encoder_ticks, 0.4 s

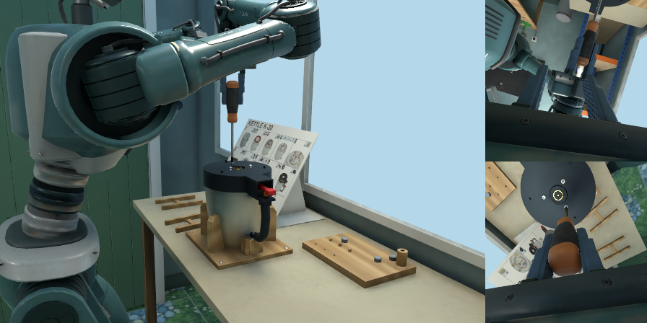R joints 107 3 -78 89 -73 103 -157, 367 65 1147, 1 0 -100, -92 40 -1, 29. L joints 140 73 -123 107 -14 78 115, 349 200 1231, -18 -87 -46, 98 -16 -8, 46. Torso joints 412. Base. Camera -63 -829 1207, 45 87 -21, 89 -46 1
3268,2082,1160,3058,1218,3218,260,29,3640,2873,653,3263,1889,2932,3357,46,412,0,0,2048

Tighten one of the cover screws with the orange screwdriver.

3298,2087,1122,3058,1250,3186,737,0,3640,2872,653,3262,1890,2933,3357,46,411,0,0,2048
